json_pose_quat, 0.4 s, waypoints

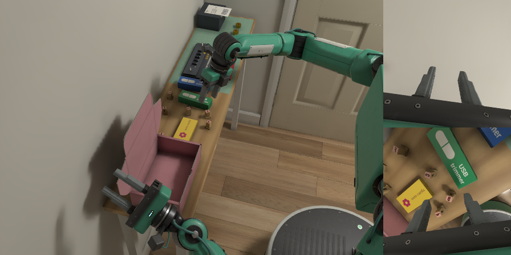R 625 -206 86, 22 18 -96, -48 -84 -26, 58. L 709 343 286, 89 -13 44, -42 -60 68, 40. Base. Camera 412 739 975, 19 -65 -74, -96 -28 0
{"right": {"position": [0.625, -0.206, 0.086], "rotation": [0.115, -0.956, 0.259, -0.083], "gripper": 0.058}, "left": {"position": [0.709, 0.343, 0.286], "rotation": [0.405, 0.498, 0.186, 0.744], "gripper": 0.040}, "base": [0.000, 0.000, 0.000]}

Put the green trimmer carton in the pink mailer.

{"right": {"position": [0.642, -0.239, 0.069], "rotation": [0.006, -0.951, 0.156, -0.269]}, "left": {"position": [0.714, 0.337, 0.274], "rotation": [0.405, 0.516, 0.012, 0.755]}}
